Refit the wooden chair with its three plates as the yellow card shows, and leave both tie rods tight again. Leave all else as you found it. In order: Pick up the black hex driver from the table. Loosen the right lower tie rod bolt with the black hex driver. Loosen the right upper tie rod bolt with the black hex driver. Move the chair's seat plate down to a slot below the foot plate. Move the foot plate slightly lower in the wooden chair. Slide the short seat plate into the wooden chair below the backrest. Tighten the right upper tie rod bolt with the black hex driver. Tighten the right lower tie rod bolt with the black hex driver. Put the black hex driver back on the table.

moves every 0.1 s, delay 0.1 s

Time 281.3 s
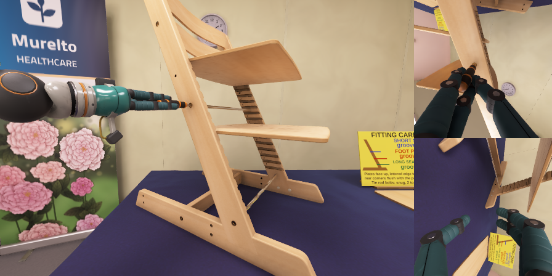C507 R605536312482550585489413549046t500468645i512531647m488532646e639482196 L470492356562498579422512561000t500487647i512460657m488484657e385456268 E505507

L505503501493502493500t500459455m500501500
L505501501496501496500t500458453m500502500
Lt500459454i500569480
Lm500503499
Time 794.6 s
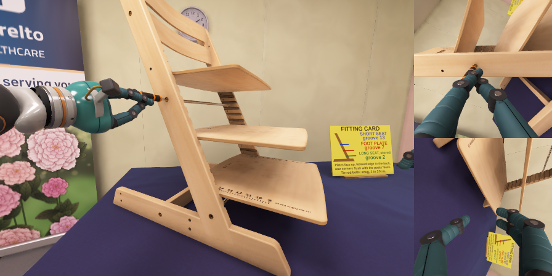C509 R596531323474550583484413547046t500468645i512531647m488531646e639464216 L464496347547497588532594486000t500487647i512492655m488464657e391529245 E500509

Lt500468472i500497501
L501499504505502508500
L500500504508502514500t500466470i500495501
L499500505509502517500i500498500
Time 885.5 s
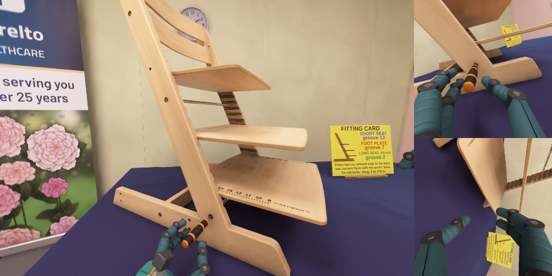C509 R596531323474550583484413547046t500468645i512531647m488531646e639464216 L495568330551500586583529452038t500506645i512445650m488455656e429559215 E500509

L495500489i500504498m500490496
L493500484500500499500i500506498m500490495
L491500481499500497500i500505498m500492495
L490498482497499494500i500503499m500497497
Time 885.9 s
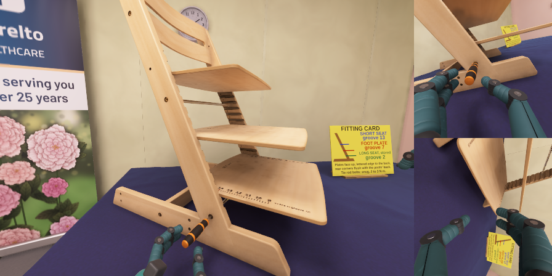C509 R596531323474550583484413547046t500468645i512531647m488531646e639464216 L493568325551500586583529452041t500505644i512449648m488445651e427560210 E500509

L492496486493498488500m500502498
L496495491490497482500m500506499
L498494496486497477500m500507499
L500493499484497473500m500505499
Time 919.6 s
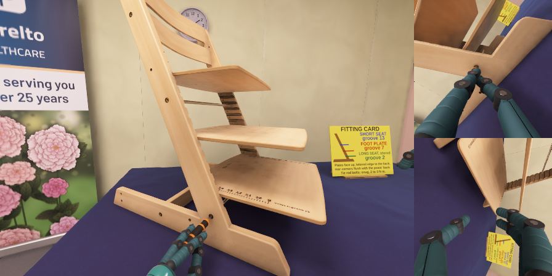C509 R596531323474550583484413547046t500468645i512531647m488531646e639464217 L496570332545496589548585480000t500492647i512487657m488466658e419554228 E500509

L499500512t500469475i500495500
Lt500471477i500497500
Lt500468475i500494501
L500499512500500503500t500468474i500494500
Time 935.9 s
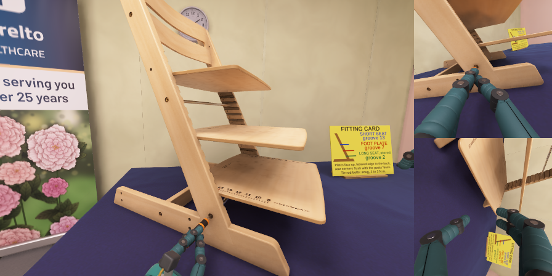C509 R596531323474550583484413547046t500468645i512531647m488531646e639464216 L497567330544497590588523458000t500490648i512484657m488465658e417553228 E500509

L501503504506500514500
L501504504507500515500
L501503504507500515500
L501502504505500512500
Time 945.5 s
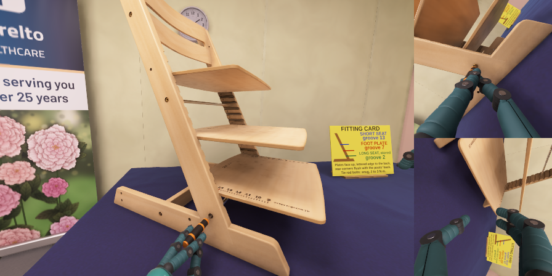C509 R596531323474550583484413547046t500468645i512531647m488531646e639464216 L496571331545495589554581477000t500491647i512488656m488464657e416551232 E500509

L504498502494500489500t500469475i500480501
L505497501490501481500t500471477i500477501
L504498502491501485500t500470475i500480501
Lt500471477i500480501
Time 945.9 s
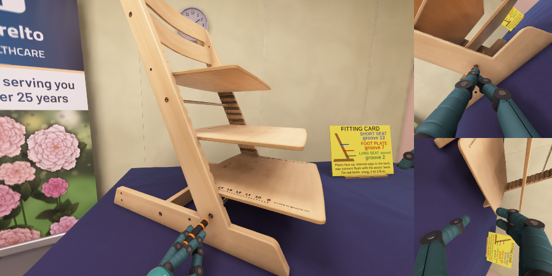C509 R596531323474550583484413547046t500468645i512531647m488531646e639464216 L496570331545495589564572472000t500491647i512485657m488464657e416552231 E500509

L502501502498500497500t500470475
Lt500471477i500481501
L502501503498500496500t500469475i500480501
L502500503494500489500t500469474
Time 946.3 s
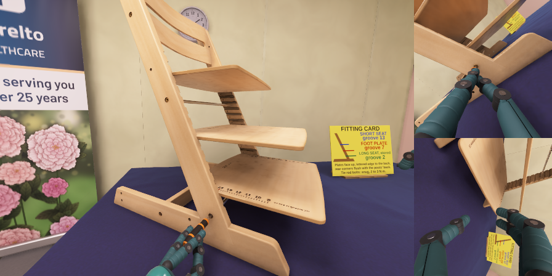C509 R596531323474550583484413547046t500468645i512531647m488531646e639464216 L496570331545495589567568470000t500491647i512485657m488463657e416552231 E500509

L503499502490501482500t500471476e501499503
L502500503491501485500t500470475
Lt500472477
Lt500470475
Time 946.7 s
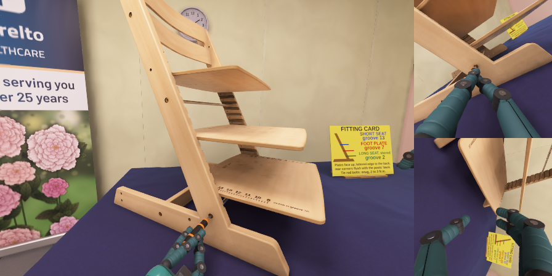C509 R596531323474550583484413547046t500468645i512531647m488531646e639464216 L497569331545496589576554464000t500491647i512487657m488463657e416552231 E500509

Lt500472477
L501502503498500496500t500470475
L502501503493500488500t500472477
L503500503489500482500t500470475
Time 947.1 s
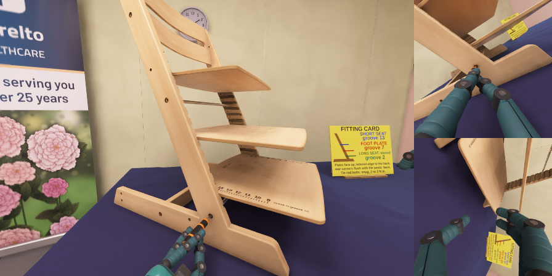C509 R596531323474550583484413547046t500468645i512531647m488531646e639464216 L497569331545496589577553464000t500491647i512487657m488463657e416552231 E500509

L502500503492500486500t500471476i500478501
L501501503496500493500t500472477i500478501
hold
hold
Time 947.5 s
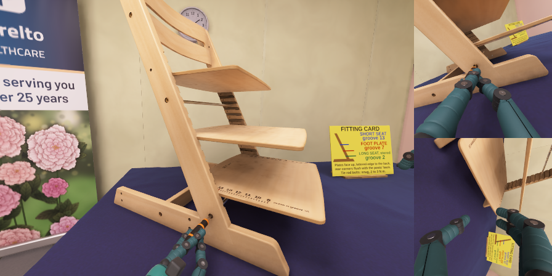C509 R596531323474550583484413547046t500468645i512531647m488531646e639464216 L497568330545497589584537460000t500490646i512488656m488463657e417553230 E500509

L502501503493499488500i500478501
L503499503489499481500
L502500503491500485500i500477501
Li500478501
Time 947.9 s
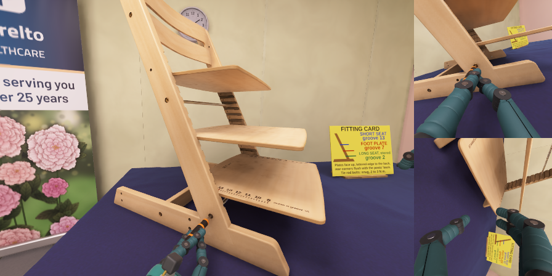C509 R596531323474550583484413547046t500468645i512531647m488531646e639464217 L498567330544498590588523457000t500491647i512489656m488463657e418553229 E500509

Li500476501
Li500478501
L502502503498499496500i500476501
L502501503493499488500i500478501
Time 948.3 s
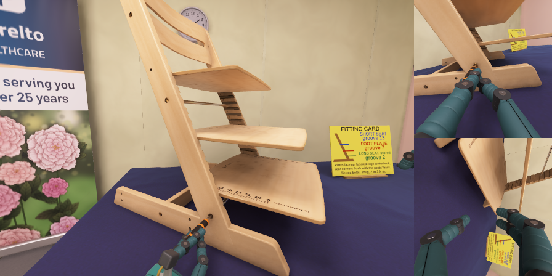C509 R596531323474550583484413547046t500468645i512531647m488531646e639464216 L498567330545498589588518456000t500491647i512489656m488463657e417553229 E500509

L503499502489500481500i500477501
L503500502491500485500i500478501
Li500476501e502500502
Li500478501
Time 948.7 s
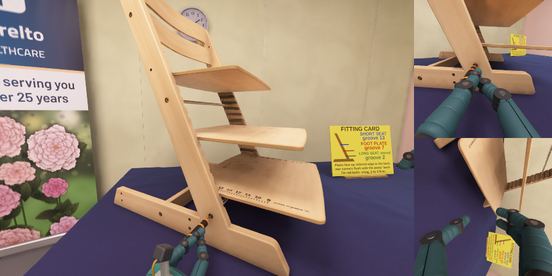C509 R596531323474550583484413547046t500468645i512531647m488531646e639464216 L498566330544499590590500456000t500490646i512490656m488463657e418554227 E500509

Li500476501
L502503503500500499500t500472477i500478501
L502502503502500504500i500476501
L501502504504500509500i500478501
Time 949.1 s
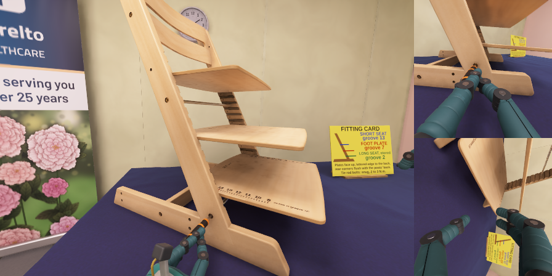C509 R596531323474550583484413547046t500468645i512531647m488531646e639464216 L498566330544499590590499456000t500490646i512490656m488464657e418554228 E500509

L501501504504500507500i500476501
Li500478501
Li500477501
Li500479501
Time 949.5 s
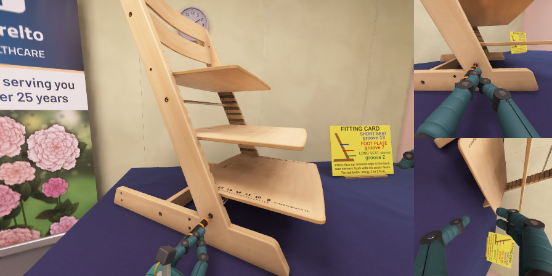C509 R596531323474550583484413547046t500468645i512531647m488531646e639464216 L498567330544499590589509456000t500490646i512489656m488464657e417553228 E500509

L502500504500500501500i500477501
L501501504503500506500i500479501
L501502504506500510500i500477501m500566479
L501502504505500508500i500479501
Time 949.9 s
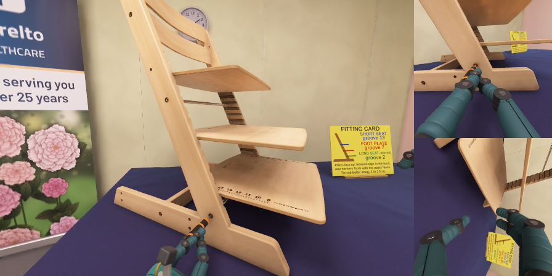C509 R596531323474550583484413547046t500468645i512531647m488531646e639464216 L498567330544499590589513456000t500490646i512489656m488464657e418553228 E500509

L501500504i500477501
Li500479501
Li500477501
L501500504501500501500i500479501
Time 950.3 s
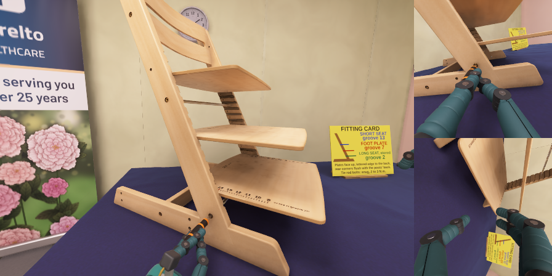C509 R596531323474550583484413547046t500468645i512531647m488531646e639464216 L498567330544498590588521457000t500490646i512489656m488465658e417553229 E500509

L501501504504500506500i500477501
L501502504506500511500i500479501
Li500477501
L501500504502500504500i500479501
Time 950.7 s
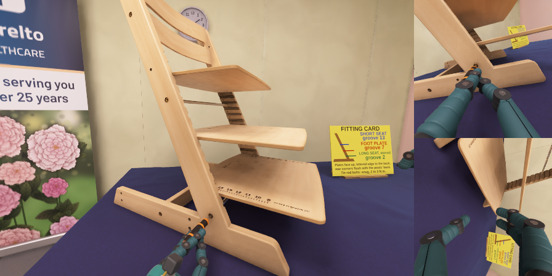C509 R596531323474550583484413547046t500468645i512531647m488531646e639464216 L497568330544497590586529459000t500490646i512489656m488465658e417553229 E500509

Li500477501
Li500479501
Li500477501
L500501505503500507500i500479501
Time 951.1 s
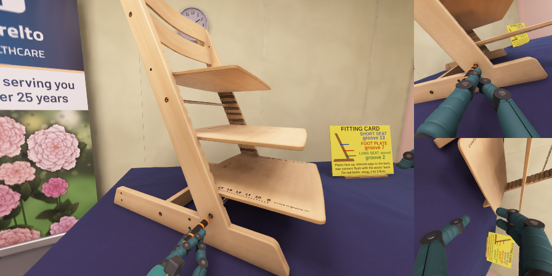C509 R596531323474550583484413547046t500468645i512531647m488531646e639464216 L497568330544497590586532459000t500490646i512489656m488465658e417553229 E500509

L500502505506500512500i500477501
L500501505505500510500i500479501
Li500477501
Li500479501
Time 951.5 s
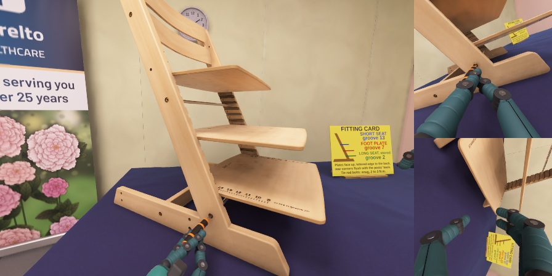C509 R596531323474550583484413547046t500468645i512531647m488531646e639464216 L497569331544497590582541461000t500490646i512489656m488466658e417553230 E500509

Li500477501
L501500504502500503500i500479501
L501500505504500508500i500477501e499497507
L500501505506500512500i500479501
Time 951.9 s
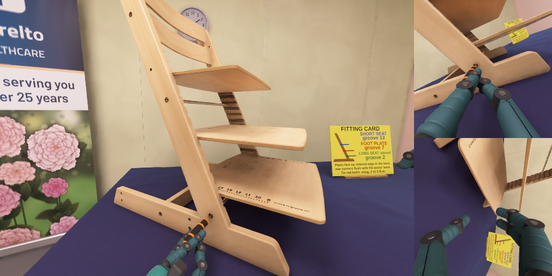C509 R596531323474550583484413547046t500468645i512531647m488531646e639464216 L497569331544496590582542461000t500490646i512489656m488466658e417553230 E500509

L501500505505500510500i500477501
Li500479501
L501499504i500477501
Li500479501
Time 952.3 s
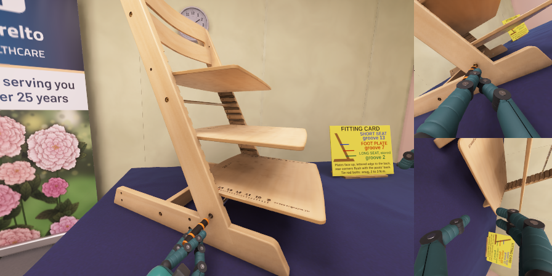C509 R596531323474550583484413547046t500468645i512531647m488531646e639464216 L497569331544496590579549463000t500490646i512489656m488467658e416552231 E500509

L501499504503500505500i500477501
L501500505505500510500i500479501
L500501505507500514500i500477501
L500501505506500511500t500472477i500479501
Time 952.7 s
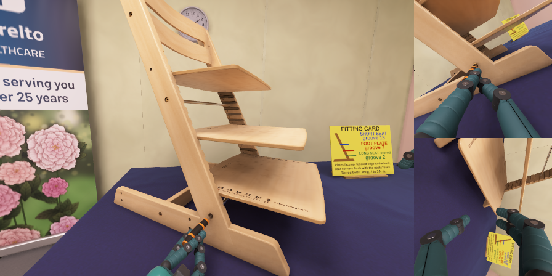C509 R596531323474550583484413547046t500468645i512531647m488531646e639464216 L497569331544496590577552464000t500490646i512489656m488467658e416552231 E500509

Li500477501
Li500479501
Li500477501
L501500504503500507500i500479501
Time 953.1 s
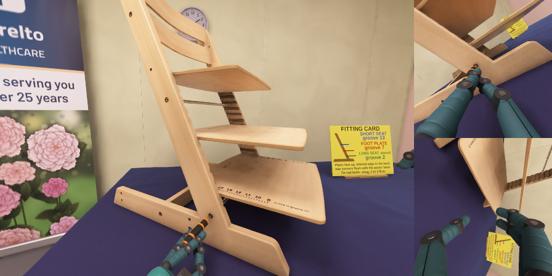C509 R596531323474550583484413547046t500468645i512531647m488531646e639464216 L497570331544495589575556466000t500490646i512489656m488467658e416552231 E500509

L500501505506500512500i500477501
L500501505508500515500i500479501
L500501505506500513500i500477501
Li500479501
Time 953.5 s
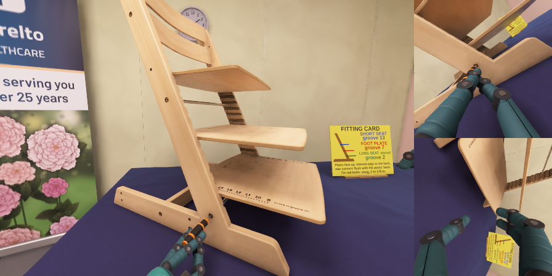C509 R596531323474550583484413547046t500468645i512531647m488531646e639464216 L496570331545495589571563468000t500490646i512489656m488467658e416552232 E500509

Li500477501
Li500479501
L501500504504500508500i500477501
L500501505506500512500i500479501
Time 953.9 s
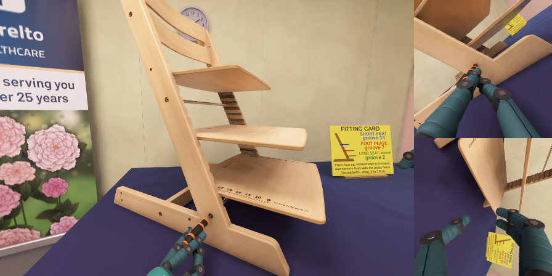C509 R596531323474550583484413547046t500468645i512531647m488531646e639464216 L496570331545495589570564468000t500490646i512489656m488467658e416552232 E500509

L499501505508500515500i500477501
L500501505507500513500i500479501
Li500477501
Li500479501
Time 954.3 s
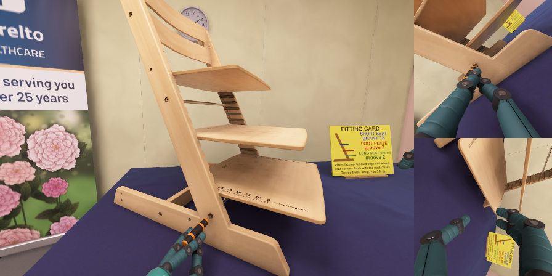C509 R596531323474550583484413547046t500468645i512531647m488531646e639464216 L496571331545494589564571472000t500490646i512489656m488467658e416551232 E500509

L501499504i500477501
Li500479501
L501499504503500508500i500477501
L500500505506500512500i500479501
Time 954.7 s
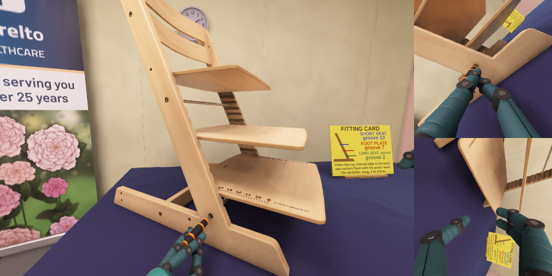C509 R596531323474550583484413547046t500468645i512531647m488531646e639464216 L496571331545494589564572472000t500490646i512489656m488467658e416551232 E500509

L500501505508500514500i500477501
L501500504506500512500i500479501
L501499504504500509500i500477501
Li500479501
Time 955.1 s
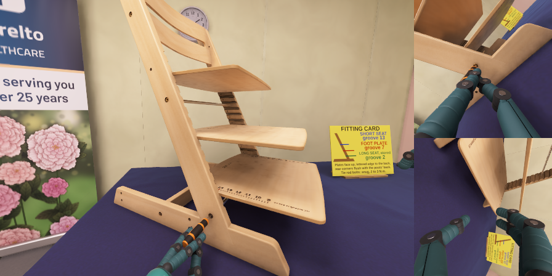C509 R596531323474550583484413547046t500468645i512531647m488531646e639464216 L496571331545494589558577475000t500490646i512489656m488467658e416551232 E500509

Li500477501
L502499504503500507500i500479501
L503498502501500502500i500477501
L504497501498500498500i500479501
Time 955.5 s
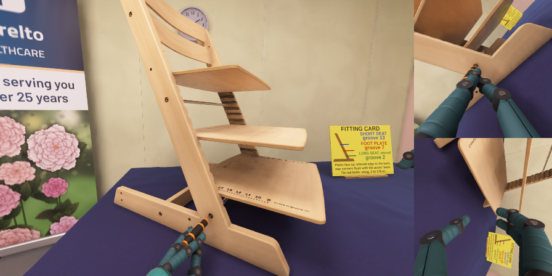C509 R596531323474550583484413547046t500468645i512531647m488531646e639464216 L496571331545494589558577475000t500490646i512489656m488467658e416551232 E500509

L504497501499500500500i500477501e501499502
Li500479501e500498504
L503498502i500477501
Li500479501
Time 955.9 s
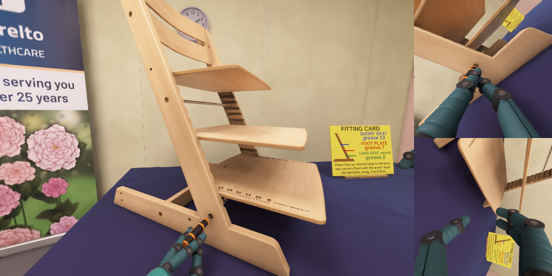C509 R596531323474550583484413547046t500468645i512531647m488531646e639464216 L496571331545495589563573472000t500490646i512489656m488466658e415551232 E500509

Lt500478484i500485502m500534495
Lt500502500i500477501m500485499
Lt500520505i500487502m500490498
Lt500518501m500490498
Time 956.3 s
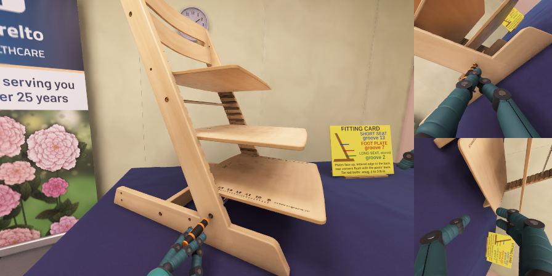C509 R596531323474550583484413547046t500468645i512531647m488531646e639464216 L496571331545495589562573472000t500490646i512489656m488463658e415551232 E500509

Lt500517501m500490497
Li500488501m500490497
Lt500498496i500488501m500490496
Li500489500m500492496
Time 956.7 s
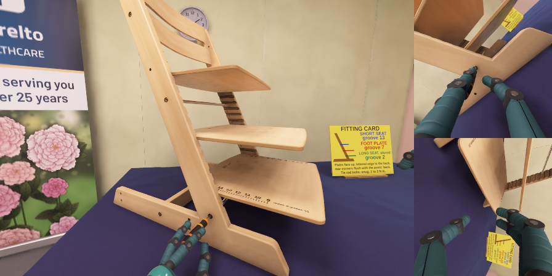C509 R596532323474550583484413547046t500468645i512531647m488531646e639464216 L497570331545495589561575473027t500508648i512479657m488449655e416551233 E500509

Lt500496498i500489500m500499498
Lt500500501i500489499m500505499
Lt500502503i500489499m500509500
Li500489498m500508499
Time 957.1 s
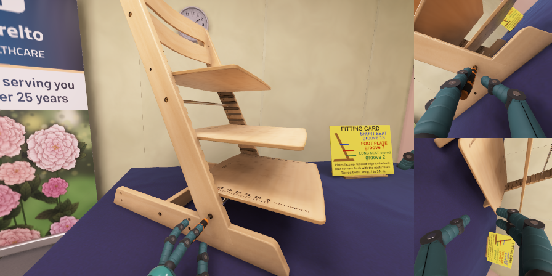C509 R596532323474550583484413547046t500468645i512531647m488531646e639464216 L497570331545495589560575474031t500505645i512469657m488445652e416551233 E500509

Li500490498
Lt500500499i500490497m500502498
L501499499t500499497i500490497m500500497
L502498499i500490496m500499497
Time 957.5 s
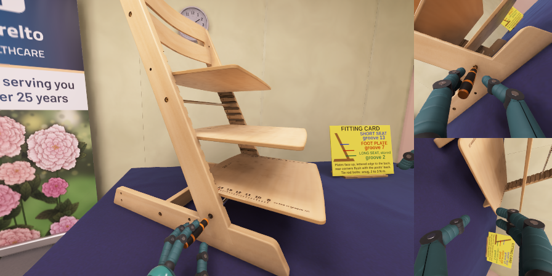C509 R596531323474550583484413547046t500468645i512531647m488531646e639464216 L497570331545495589560575474034t500506647i512458655m488454651e416551233 E500509

Li500490496
Lt500500499i500490495m500499498
Lt500500499i500493496m500499499
Li500498497
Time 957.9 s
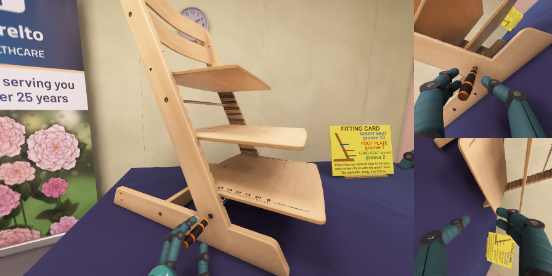C509 R596531323474550583484413547046t500468645i512531647m488531646e639464216 L497570331545495589560575474038t500505645i512447651m488453648e416551232 E500509

Li500502498
Li500505498
hold
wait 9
L495503502501502499500
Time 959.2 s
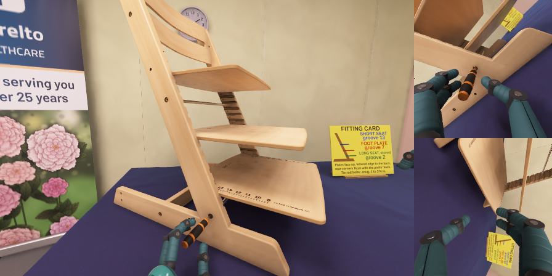C509 R596531323474550583484413547046t500468645i512531647m488531646e639464216 L497570331545495589560575474037t500505644i512449647m488453647e416551232 E500509

L491506503502503499500
L493505502
hold
L500500500
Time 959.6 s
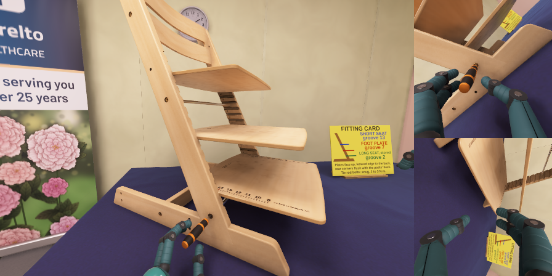C509 R596531323474550583484413547046t500468645i512531647m488531646e639464216 L495572332547493588560575473037t500505644i512449647m488453647e414549234 E500509

hold
hold
Lt500481499i500523508m500522508
Lt500463492i500538509m500536509
Lt500459487m500534507
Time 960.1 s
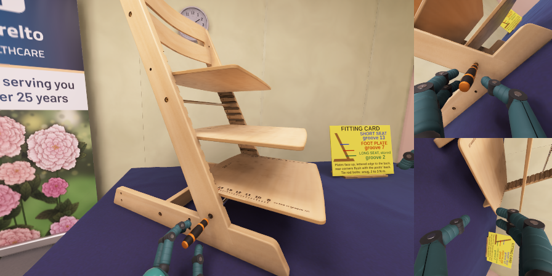C509 R596531323474550583484413547046t500468645i512531647m488531646e639464216 L494572332547493588560575473033t500503644i512451648m488454649e414549235 E500509

Li500527502
Lt500471482i500531499m500512499
Lt500470480i500535499
Lt500468478i500538498m500507499
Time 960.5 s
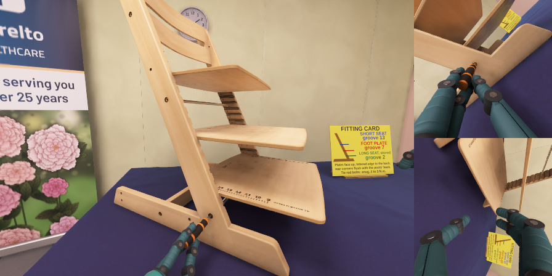C509 R596531323474550583484413547046t500468645i512531647m488531646e639464216 L495572331548494588560575473001t500488648i512458657m488482657e413549234 E500509

Lt500467476i500541497m500508499
Lt500463473i500547496m500509499
L500497503t500462471i500550494m500511498
L500499501t500461470i500553493m500515497
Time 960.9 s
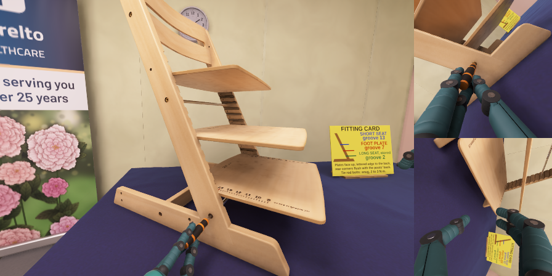C509 R596531323474550583484413547046t500468645i512531647m488531646e639464216 L494572331548495587559576472001t500487648i512456657m488482657e413549234 E500509

L500500500i500557491m500516497
L500499499t500460469i500558490m500517496
L499499498t500461468i500562488m500517496
L498499497t500460466i500563487m500509499
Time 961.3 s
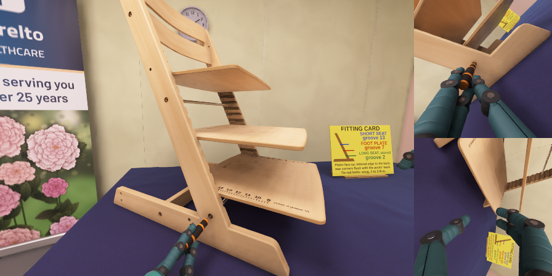C509 R596531323474550583484413547046t500468645i512531647m488531646e639464216 L494573331548495587559575472000t500487647i512458657m488485657e413550233 E500509

L498498497i500562487m500504499
Lt500458463i500562486
Li500563485
Lt500457461i500564485m500508499
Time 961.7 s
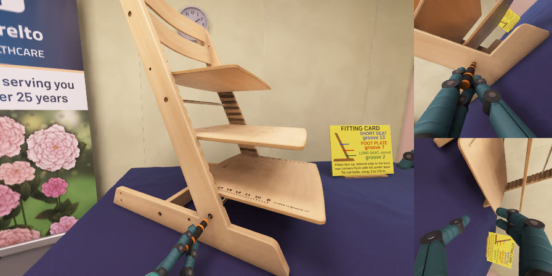C509 R596531323474550583484413547046t500468645i512531647m488531646e639464216 L494573330548495588559575472000t500488648i512459657m488484657e413550233 E500509

Li500564484
Lt500456459i500565483m500509498
Lt500457459m500512498
L500502499502500500500t500456458i500566482
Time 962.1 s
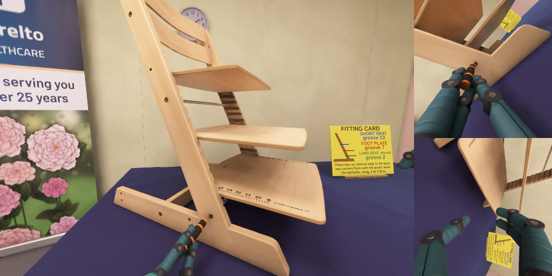C509 R596531323474550583484413547046t500468645i512531647m488531646e639464216 L494572330548494588560575473000t500488648i512460657m488485657e413550233 E500509

L500504498503500500500t500456457i500567481m500510498
L499503498502501501500m500505499
L498499500500502501500t500456456m500504499
L498498500498502501500t500456455i500566482m500503499
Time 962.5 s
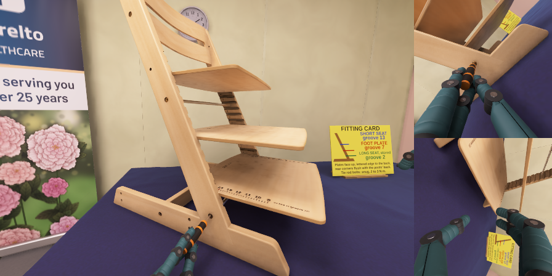C509 R596531323474550583484413547046t500468645i512531647m488531646e639464216 L494573329548492587559576475000t500488648i512460657m488484657e413549233 E500509

L499497499497500501500i500567481m500504499
L501498499498498501500t500457455m500505499
L503498499499497501500i500566482
L503501499501497500500t500457455i500567481m500506499
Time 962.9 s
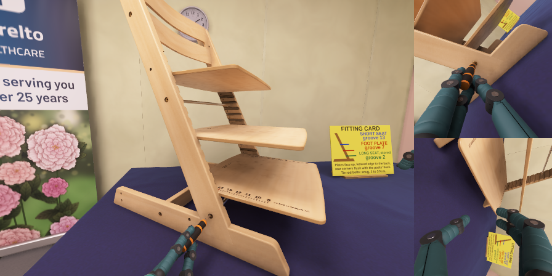C509 R596531323474550583484413547046t500468645i512531647m488531646e639464216 L494572329548495588558576473000t500488648i512459657m488484657e412550232 E500509

L502503499502498499500t500457454m500507499
L501502500502500499500t500457455i500567482m500508499
L498499501501502500500t500458456i500567481m500509499
L497499501500502500500t500458455i500567482m500511498
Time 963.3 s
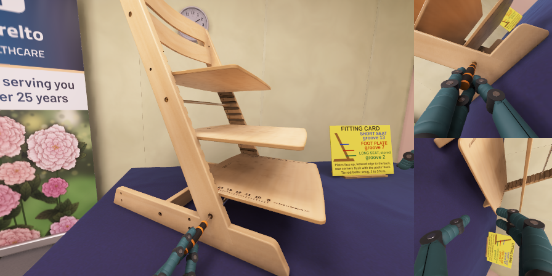C509 R596531323474550583484413547046t500468645i512531647m488531646e639464216 L494573329546493588559576475000t500488648i512460657m488484657e414551231 E500509

Lt500459457i500567481m500506499
Lt500458456i500566482m500503500
Lt500460458i500567481m500502500
Lt500458457i500566482
L498499498499500500500t500460459i500567481m500502500
L496498494498501501500i500566482
